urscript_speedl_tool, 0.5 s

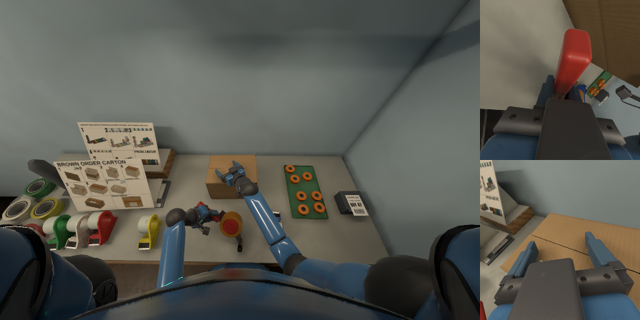R -74 694 489, -51 37 78, 84 0 55, 94. L -129 791 270, 50 80 32, 62 -59 51, 26. Base. Head 0 52. Camera 904, 0 79 62, 100 0 0

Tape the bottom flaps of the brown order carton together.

speedl(in_tool([0.000, 0.000, 0.000, 0.00, 0.00, 0.00]), a=5) # right
rq_move(0) # right
speedl(in_tool([0.003, 0.036, -0.028, -0.45, 0.04, 0.52]), a=5) # left
rq_move(255) # left
set_base([0.000, 0.000, 0.000])
set_head([0.00, 0.00])
